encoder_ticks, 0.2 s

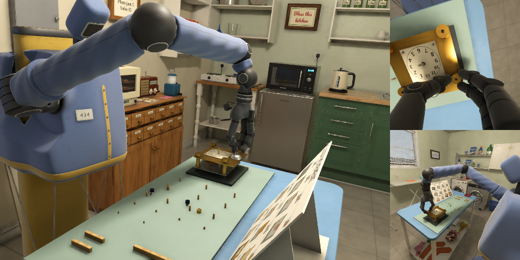R joints 117 -5 -98 89 -80 27 105, 653 271 105, -1 0 -100, 19 98 0, 12, tips 0 -18 176, 15 16 178, -15 16 178. Torso joints 454. Base. Camera 1141 -782 472, -53 81 -26, 82 57 8
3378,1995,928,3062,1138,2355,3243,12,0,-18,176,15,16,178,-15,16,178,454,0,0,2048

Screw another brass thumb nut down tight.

3367,1997,941,3059,1125,2346,3488,0,0,-15,175,15,14,177,-15,14,177,454,0,0,2048
